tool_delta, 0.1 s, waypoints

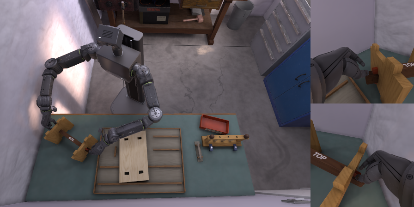R -656 1167 354, 31 93 -20, -52 -1 -85, 9, tips 12 23 105, 13 53 106, 6 36 62, -8 33 55, -18 33 50. L -371 1154 201, -65 76 7, 35 22 91, 6, tips 13 -26 105, 13 -53 105, 5 -37 62, -9 -33 56, -18 -33 50. Base. Camera 1306, 4 90 43, 100 -5 0

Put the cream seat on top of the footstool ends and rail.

R492498490493507501498t500502500i500500500m500500500r500500500l500500500 L500500500499499501501t500500500i500500500m500501499r500500500l500500499 B500500499
